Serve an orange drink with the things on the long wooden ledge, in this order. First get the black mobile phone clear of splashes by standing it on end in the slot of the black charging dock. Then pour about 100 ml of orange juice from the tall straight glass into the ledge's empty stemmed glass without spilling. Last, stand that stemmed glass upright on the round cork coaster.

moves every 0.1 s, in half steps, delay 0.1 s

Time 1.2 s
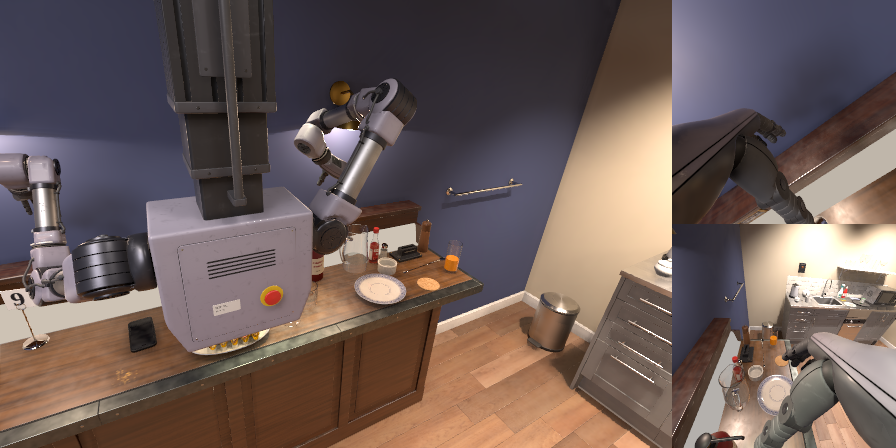C524 R504593535494589546600504506096t515488623i526605624m505606625r484606622l460602603e535518462 L288616482500600500547500411096t515512623i526395624m505394625r484394622l460398603e332630423

hold
Lm500502500
Lm500519499r501511501l501502501
Lm500544486r504542494l505524507
Li500501500m500554462r505562467l511553495
Lm500539457r503548448l512559467
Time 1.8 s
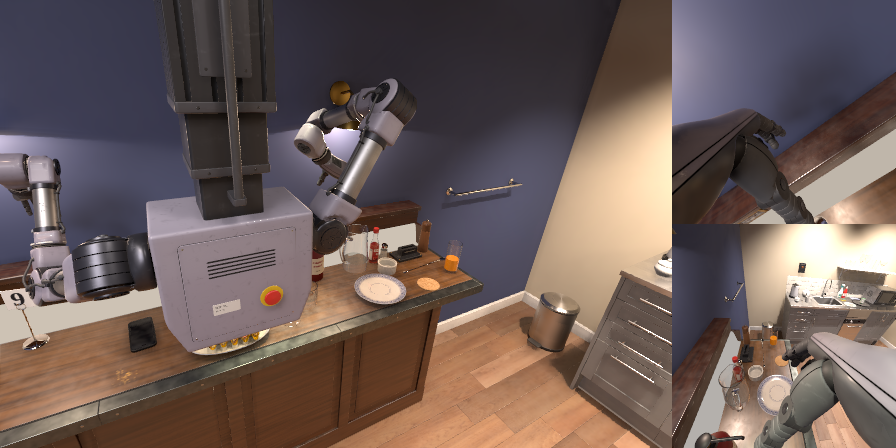C524 R504593535494589546600504506096t515488623i526605624m505606625r484606622l460602603e535518462 L288616482500600500547500412091t515512623i526395624m505418622r486412622l462406607e332630423

Lm500516470r501520459l507536454
Lr500503479l501508467
Lm500501494r500500492l499498486
Lm500500496l500499494
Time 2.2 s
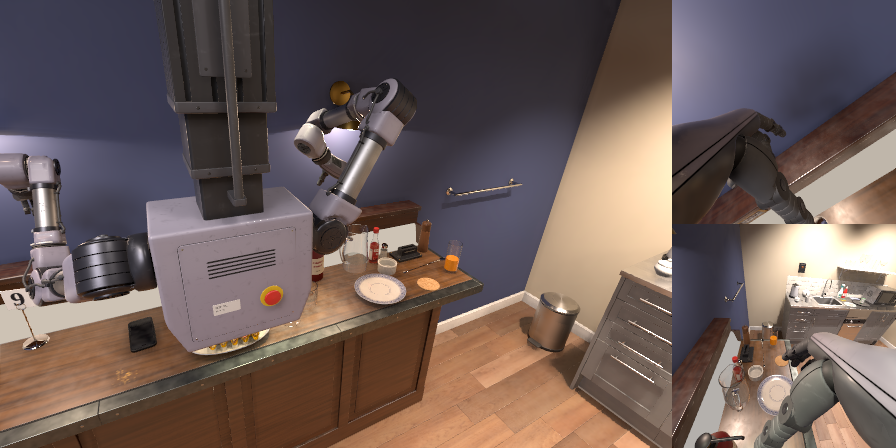C524 R504593535494589546600504506096t515488623i526605624m505606625r484606622l460602603e535518462 L288616482500600500547500412071t515512623i526396624m505456579r489460571l473463565e332630423

R500504500 L500504500m500500497
R500516500e500516500 L500516500e500516500
R500530500e501532498 L500530500e499530502
R500542500e500542500 L500542500e500542500
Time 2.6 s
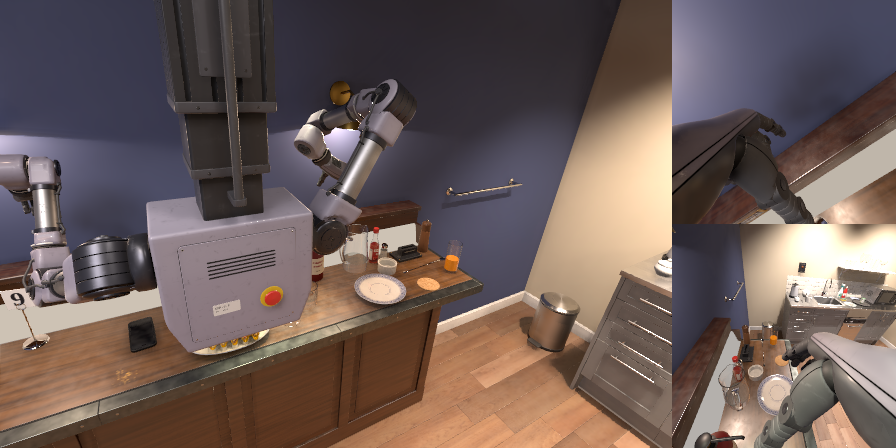C524 R504594535494589546600504506096t515488623i526605624m505606625r484606622l460602603e535519462 L288617482500600500547500412071t515512623i526396624m505457575r489460566l473462560e332631423

R500548500e500542504 L500550500e500546496
R500552500e499544506 L500552500e501548494
R500542500e499540502 L501542498e501542498
R500538500e501540498 L500538500e500540500
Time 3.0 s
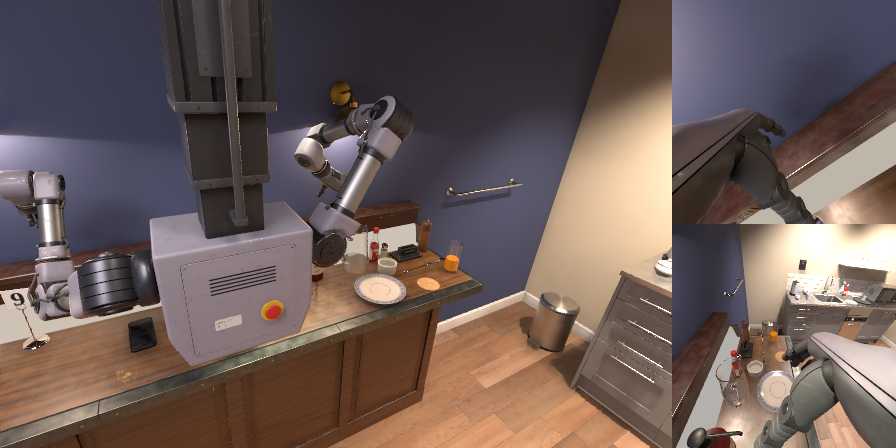C524 R504603535494589546600504506096t515488623i526605624m505606625r484606622l460602603e535528463 L288627482500600500547500411071t515512623i526396624m505457574r489460566l473462560e332641422

R500540500e500542500 L500540500e500540500
R500540500e500540500 L500538500e499538502
R500540500e500540500 L500540500e500540500
R500540500e500542500 L500542500e500542500
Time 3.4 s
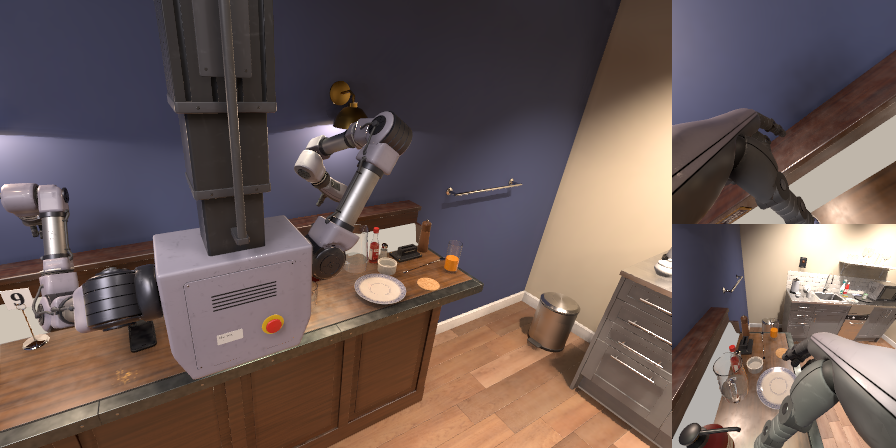C524 R504613535494589546600504506096t515488623i526605624m505606625r484606622l460602603e535537463 L288636482500600500547500412071t515512623i526396624m505457574r489460566l473462560e332650422

R500538500e501542498 L500540500e499540502
R500530500e501540494 L500530500e499534506
R500516500e501526494 L500516500e499520506
R500506500
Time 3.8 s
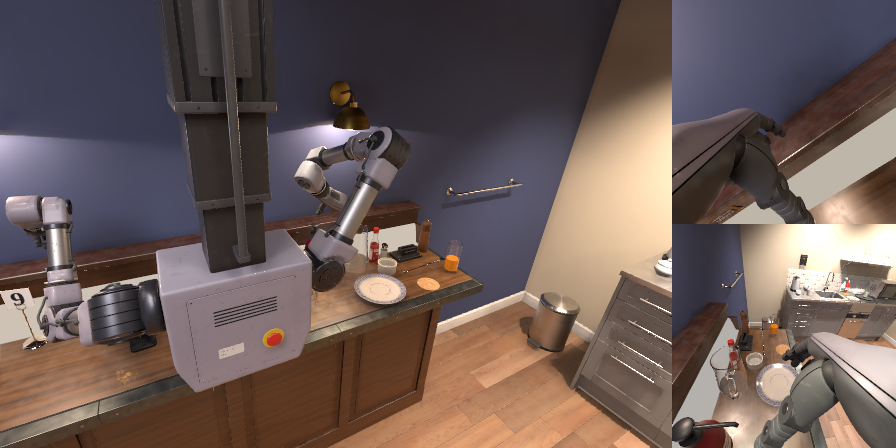C524 R504622535494589546600504506096t515488623i526605624m505606625r484606622l460602603e535546462 L288645482500600500547500412071t515512623i526396624m505457574r489460566l473462559e332659423

hold
hold
hold
hold
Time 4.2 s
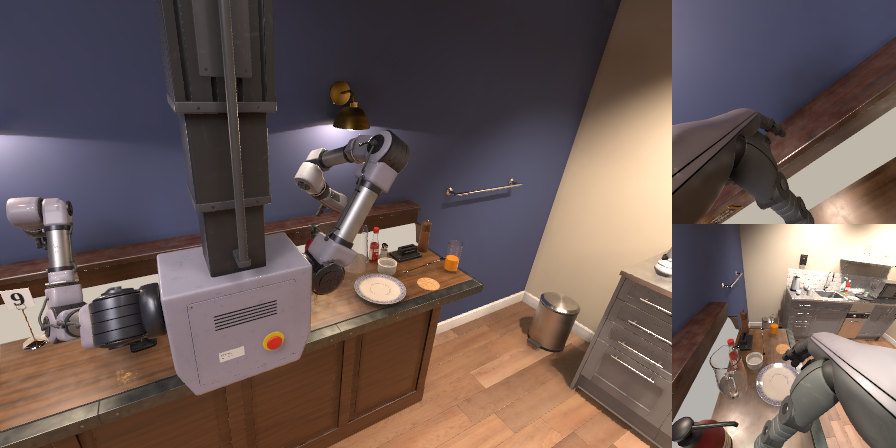C524 R504622535494589546600504506096t515488623i526605624m505606625r484606622l460602603e535547462 L288645482500600500547500411071t515512623i526396624m505457574r489460566l473462560e332660423

B499498500
B497491500
B494481500
B490470500
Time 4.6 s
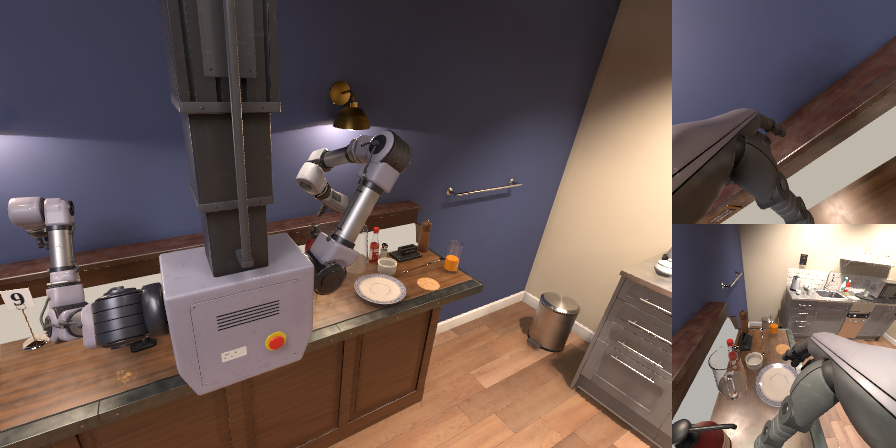C524 R506622536494589546600504506096t515488623i526605624m505606625r484606622l460602603e536547462 L290645482500600500547500412071t515512623i526396624m505457574r489460566l473462560e333660423

B487461500
B485453500
B483446501
B481443501
